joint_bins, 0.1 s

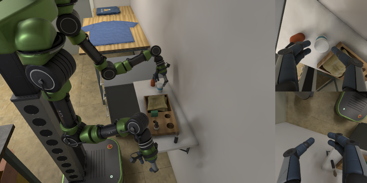R joints 21 -9 132 -26 -91 -145, 379 -389 122, 0 0 -100, -43 90 0, 35, tips 0 -27 145, 12 25 147, -12 25 147. L joints 7 19 91 37 -93 118, 605 220 85, 1 0 -100, 46 -89 0, 55, tips 0 37 145, 12 -36 146, -12 -35 146. Torso joints 608. Base. Camera 290 -752 904, 11 74 -67, 99 -17 -2

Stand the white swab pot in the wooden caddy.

128 128 128 128 128 128 71 128 128 128 128 128 128 128 128 128 128 128 125 127 129 128 106 128 126 128 128 129 128 128 129 128 128 128 128 128
